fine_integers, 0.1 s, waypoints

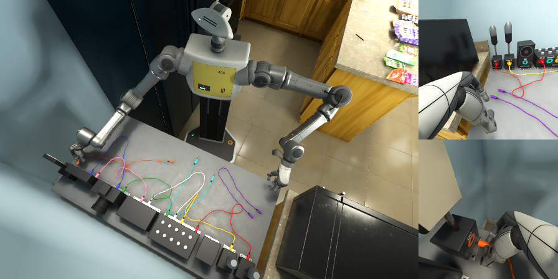R 582 -720 47, 53 8 -84, -24 -94 -24, 0, tips 18 39 122, 19 62 124, 7 49 66, -11 47 59. L 513 402 162, 10 -36 -93, -97 -26 0, 10, tips 17 -32 123, 18 -70 124, 7 -47 81, -11 -43 71. Base. Camera 892 105 1229, -47 -6 -88, -20 98 4
58193,-72004,4650,-28254,4429,-7946,22,1782,3919,12191,1884,6183,12356,713,4940,6599,-1080,4716,5897,51325,40191,16224,22830,-17490,4458,1035,1653,-3164,12251,1785,-6984,12381,689,-4653,8055,-1057,-4332,7121,0,0,0

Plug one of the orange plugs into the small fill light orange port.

58890,-71875,4661,-28288,4421,-7688,2,1782,5819,11391,2323,4213,11270,714,4946,6615,-1077,4720,5901,51347,40272,16158,22710,-17588,4458,1091,1663,-3135,12251,1744,-6978,12371,685,-4657,8069,-1055,-4332,7131,12,-33,5
